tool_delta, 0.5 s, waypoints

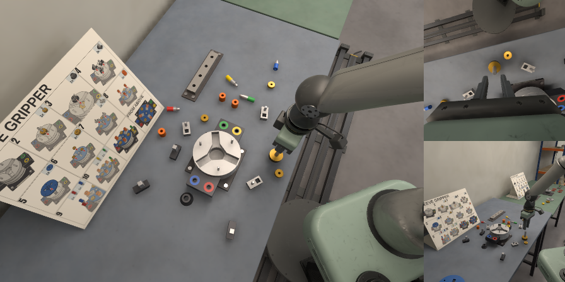R 194 587 244, 0 100 0, -56 0 -83, 28. Base. Camera 686, 1 92 39, 100 -1 0

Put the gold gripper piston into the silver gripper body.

R503502544500500500500 B500500500
